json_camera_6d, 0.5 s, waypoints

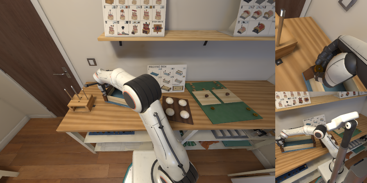R -313 10 862, -1 73 68, -42 -62 66, 20, tips 20 44 176, 33 85 177, 9 87 177, -14 60 80, -31 59 73. Base. Head 0 44. Camera 1615, 0 -72 -69
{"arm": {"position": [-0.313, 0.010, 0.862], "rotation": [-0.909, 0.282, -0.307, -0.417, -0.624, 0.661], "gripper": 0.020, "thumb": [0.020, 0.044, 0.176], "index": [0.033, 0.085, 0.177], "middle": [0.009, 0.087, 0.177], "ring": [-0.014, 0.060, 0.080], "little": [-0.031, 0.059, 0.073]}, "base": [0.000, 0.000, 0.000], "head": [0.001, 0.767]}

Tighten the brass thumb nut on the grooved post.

{"arm": {"position": [-0.315, 0.008, 0.863], "rotation": [-0.970, -0.170, 0.174, 0.243, -0.673, 0.698], "gripper": 0.006, "thumb": [0.024, 0.064, 0.171], "index": [0.032, 0.078, 0.175], "middle": [0.008, 0.080, 0.175], "ring": [-0.014, 0.061, 0.080], "little": [-0.031, 0.059, 0.072]}, "base": [0.000, 0.000, 0.000], "head": [0.002, 0.767]}
